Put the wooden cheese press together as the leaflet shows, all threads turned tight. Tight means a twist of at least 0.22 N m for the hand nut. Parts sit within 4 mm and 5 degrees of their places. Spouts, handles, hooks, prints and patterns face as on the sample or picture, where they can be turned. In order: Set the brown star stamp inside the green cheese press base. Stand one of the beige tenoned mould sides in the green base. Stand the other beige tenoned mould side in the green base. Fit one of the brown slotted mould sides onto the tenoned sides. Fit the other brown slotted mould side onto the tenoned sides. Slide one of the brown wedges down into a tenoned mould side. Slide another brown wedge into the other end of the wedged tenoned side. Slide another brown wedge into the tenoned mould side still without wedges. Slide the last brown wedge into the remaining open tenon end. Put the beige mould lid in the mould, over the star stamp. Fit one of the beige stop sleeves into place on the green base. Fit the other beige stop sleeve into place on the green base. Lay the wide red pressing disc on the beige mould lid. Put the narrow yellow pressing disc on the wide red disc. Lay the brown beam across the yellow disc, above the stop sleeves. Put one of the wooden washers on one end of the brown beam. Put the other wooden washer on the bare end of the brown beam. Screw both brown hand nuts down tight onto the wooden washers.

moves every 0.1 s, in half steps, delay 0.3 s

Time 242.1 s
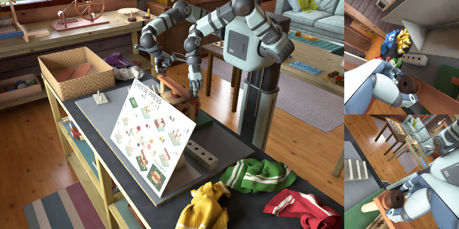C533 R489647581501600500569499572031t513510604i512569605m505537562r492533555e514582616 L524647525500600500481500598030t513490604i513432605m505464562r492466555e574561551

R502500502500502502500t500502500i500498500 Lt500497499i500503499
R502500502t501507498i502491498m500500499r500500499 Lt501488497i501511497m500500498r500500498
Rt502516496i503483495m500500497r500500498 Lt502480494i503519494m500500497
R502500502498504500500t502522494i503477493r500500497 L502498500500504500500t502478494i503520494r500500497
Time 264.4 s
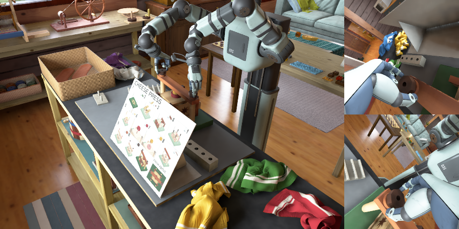C533 R489648581501600500577499564028t512511605i512567605m505537562r492534555e514581617 L523647525500600500484500599027t513488604i513433605m506464562r491466555e574562549

Rt501507498i502490497m500500499r500500499 L502498502t500494499i501510498m500500499r500500499
Rt502516496i503482495m500500497r500500497 Lt501485496i503519495m500500497r500500497
R504500501500504500500t502521494i503476493 L502498502500504500500t502479494i504524493
R502498502500528500500m500500497 L503498503500528500500i503523493m500500497
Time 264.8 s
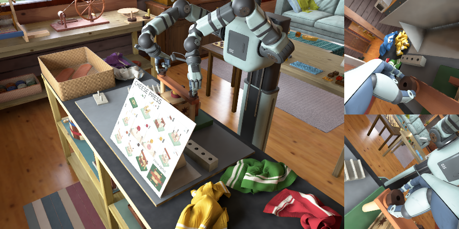C533 R489648581501600500578500563021t512517605i512563606m505537562r492534555e513581618 L523646525500600500483500599020t513483605i512437606m506464562r491466555e574562549

R502498502500556500500t502522494i503476493m500500497r500500498 L501498504500556500500t502477493i503526492m500500497r500500498
R502498502500584500500r500500498 L500498502500584502500r500500498e553470451
R502498500500602500500m500500497r500500498 L501498504500602502500m500500497r500500498
R502498500500610500500r500500498 L501498504500610502500i503525492r500499498
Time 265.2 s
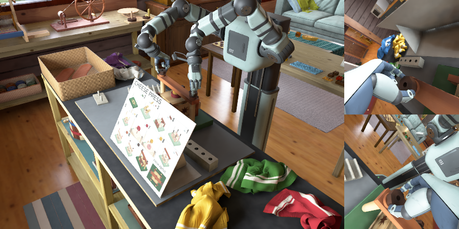C533 R489648581501600500585500553019t512518604i512562605m506537559r492534552e513581619 L523646525500600500496500600018t513482604i513438606m506464559r491466552e575561549

R500498500500610500500 L501498504500610502500
R500498500500610500500m500500498r500501498 L500498502500612502500m500500498r500499498e587518395
R500498500498610500500 L500500502500612502500
R500498500498612500500 L500500502498612502500
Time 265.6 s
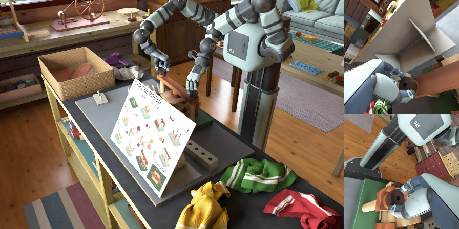C533 R489648581500600500596500473019t512518605i514561605m506537556r492534550e508575637 L523646526501600501571499570018t513482605i513439606m506464555r491465549e594554532

R500498500498610500500t503523493m500501498r500501498 L500498502498612502500i503523492m500499499r500499499
R500498500500610500500 L500500502500612502500
R498498500500610500500 L500500500500614502500
R498498500498610500500 L500500500498614502500
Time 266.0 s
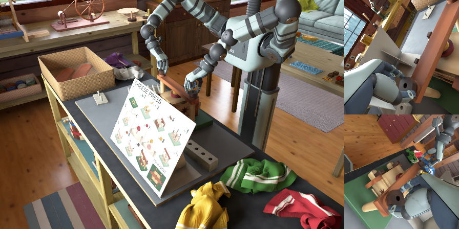C533 R489648581500600500547500412020t512517605i514560605m506537554r492535548e511567655 L524646526501600500600499498019t513484605i513440605m506463554r491465548e608562513

R500498502498612500500 L500500500498614502500
R500498502500612500500e538462461 L500500500498614500500
R500498500500612500500 L500500500498614500500
R500498500500612500500 L502500500500614500500
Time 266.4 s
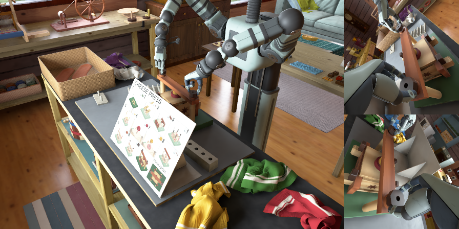C533 R489648581500600500480500402020t512517604i514560605m506538552r492536547e516562660 L524646526500600500575500434020t516484605i513441605m506463553r491464547e607567509

R500498500500614500500t505523494 L502498500500614498500t496475493i503522493r500500499
R500498500500612500500 L502498498498614498500
R502498502498612500500 L500498500498614498500
R502498502498614500500 L498498502498614498500
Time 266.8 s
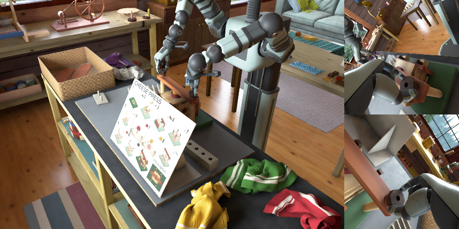C533 R489648582500600501410501455020t512517604i514561605m506538552r492536547e529553641 L524646526500600500494500400019t517483604i513440605m506463553r491464547e587573515

R502500500500614500500 L498498502498612498500
R502500500500614500500 L499496504498612498500e441514575
R502500500500606500500 L499496504497606497500i504525492
R504500501498568498500 L499496504497568497500
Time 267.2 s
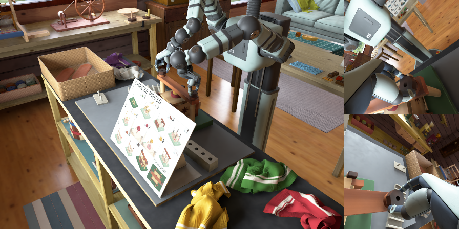C533 R489648582500600501406500533020t512517605i514560605m506538552r492536547e537557619 L524647525499600501424499435018t515482604i512438606m506463553r491464547e572578526

R504500501498528498500 L501496506498528498500
hold
R502498500
hold
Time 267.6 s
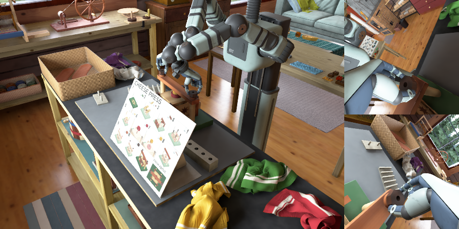C533 R489648582499600500433499575020t512517605i513561605m506538552r492536547e538564609 L524647525500600501402500479018t513482604i514438606m506463553r491464547e566578536

Rt503518495i501482495 Lt500483496i501519495
Rt501506499i500494499 Lt500494499i500507499
Rt500499500i501500500 Lt500501500i500499500
Ri501500500
Rt500499500i501500500
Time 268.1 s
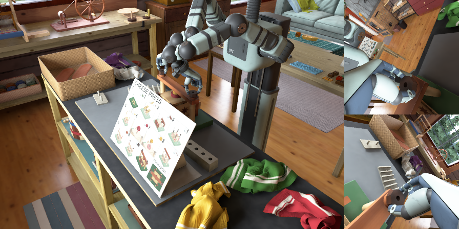C533 R489648582500600501434499575020t512517605i513561606m506538552r492536547e538564608 L524647525500600501402500480019t513482605i514439606m506463553r491464547e566578537

Rt500499500 Lt499500500i500499500
R500500502500492500500t500497500i500502500 L502498502498494500500t500502500i501497500
R500500502500456500500t500493500i500506500m500499503r500499502 L502500500498458500500t499507500i500493500m500501503r500501502
R500498502500416500500i500508500m500498506r500498505 L502502502500418500500t499508500i499493500m500500505r500501504
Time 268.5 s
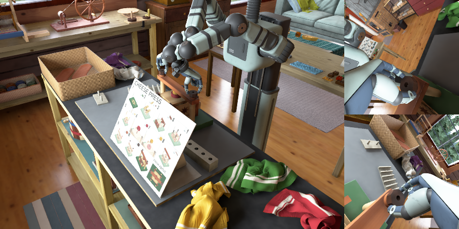C533 R489648581500600500434500575023t512516605i513564606m506538552r492536547e538565608 L524647525500600500402500480022t513484605i514437606m506463553r491464547e566578537

R502498502500394500500i500504500m500498506r500498507 L504504501502394500500t500505500i499496500m500500505r500501504
R502498502500390500500m500499506e476460587 L506502501502390500500m500500505r500501505
R502498502500392500500m500500504r500500504 L504502501500392500500i499501500m500500504r500501505
R500498502498392500500m500501503 L503502503500394500500m500500504
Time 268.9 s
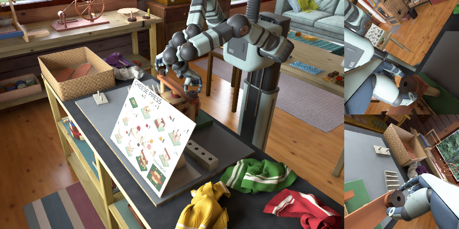C533 R488648581500600501415500552030t512511605i513569606m506537555r492535549e538560614 L523647525500600499412500453030t513490605i514431606m506463556r491465548e568578531

R498498502498390500500 L501502504500392500500
R498498502500390500500i499500500 L501500504502392500500r500500501
R500500502500390502500 L501500506502394502500
R500500502500390500500 L501498504500392502500e584486465
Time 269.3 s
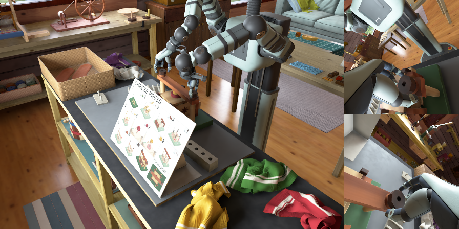C533 R489648581500600501403501476032t512509605i513570606m506536561r492534555e532552634 L524648525501600500471500404032t513491605i513430606m506463561r491466554e581575518

R500500502500390500500 L499498504500394500500
R500498502498390500500 L498498502502394500500
R500498502498390502500 L498498502502392500500
R500498500498388502500 L500498502500390500500
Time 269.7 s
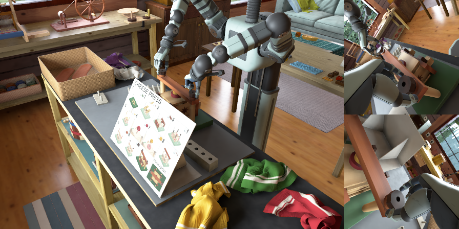C533 R489648581500600501448501414032t512509605i512570606m506537562r492534555e521557656 L524648526501600500547500412032t513492605i513431606m506463562r491466555e600571509

R502500502500388500500 L500498502500392500500
R504500501502390500500 L498498500500392500500
R504500501500390500500 L498498500500392500500e444460564
R505500503500390500500 L498498502500392500500
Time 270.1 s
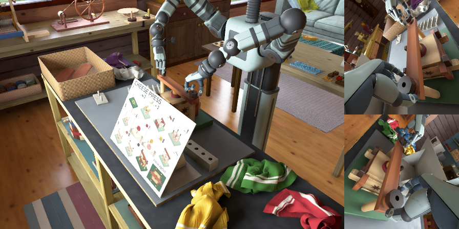C533 R488648581500600499534500406032t512509605i512570606m506537562r492534555e512567655 L524648526501600500598499479032t513492605i513431606m506463562r491466555e609564511

R503500503500392500500 L498498502502392500500
R505498503502398500500 L500498500502398500500
R505498503502434500500 L500498500500434500500
L502498502500472500500
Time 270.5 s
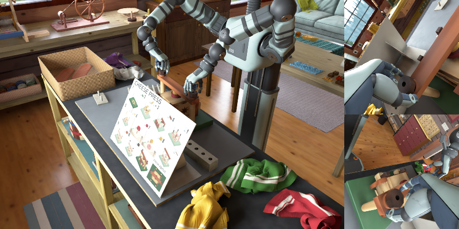C533 R489648581500600499586500450032t512509605i512570606m506537562r492534555e508572643 L524648525500600500590500544032t513492605i513431606m506463562r491466555e601558522

hold
hold
R502498502500500500500
hold
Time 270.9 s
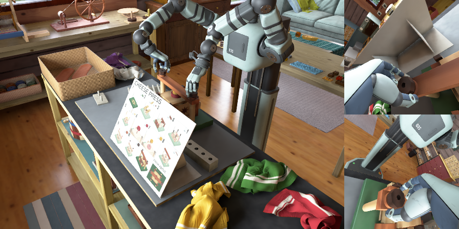C533 R488648581501600500600499497032t512509605i512570606m506537562r492534555e508577632 L523648526500600500558500581032t513492605i513431606m506463562r491466555e589555535

L500500500
L500500500
hold
hold
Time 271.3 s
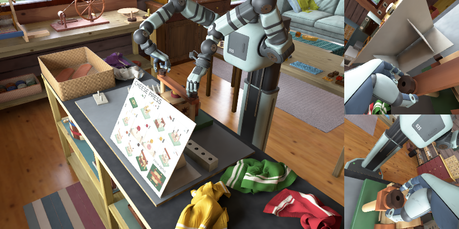C533 R489648581501600500600499497032t512509605i512570606m506537562r492534555e508577632 L524648526500600501558500581032t513492605i513431606m506463562r491466555e589555535

R504498501500502500500t500502500 L504496501500502500500t500499500
R504498501500504500500t500505500i500497500 L504494501500504500500t500495500i500504500
R504500501500504500500t500508500i500493500 L506494501t500492500i500507500
R504500501498504502500t500511500i500490500 L504494501500502500500t500489500i500510500
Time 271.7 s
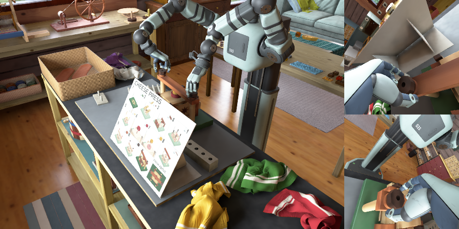C533 R489648581501600500600499497032t512509605i512570606m506537562r492534555e508577632 L523648526500600501558499581032t513492605i513431606m506463562r491466555e589555535

Rt500511500i500489500 L504496499500502500500t500489500i500511500
R502498502500502500500t500498500i500493500 Li500504499
Rt501507498i501490498 Lt500487496i502518495m500500499r500500499
R504498501500504500500t503523493i504475492m500500498r500500498 L502498502498504500500t502472489i505532487m500500497r500500497
